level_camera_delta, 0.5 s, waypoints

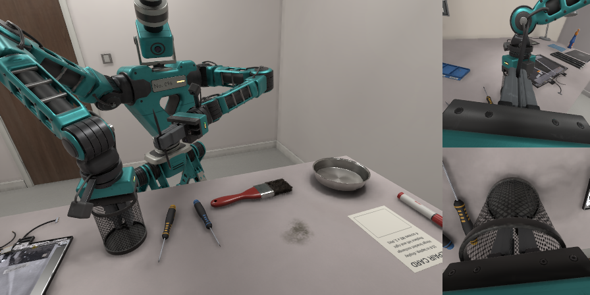R -237 330 384, -3 99 17, -98 0 -18, 14. L -150 190 481, -51 9 -86, -86 0 51, 5. Camera 369, -3 41 91, 100 7 0

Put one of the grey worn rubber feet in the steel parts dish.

R500501500500500500494 L500500500500500500501
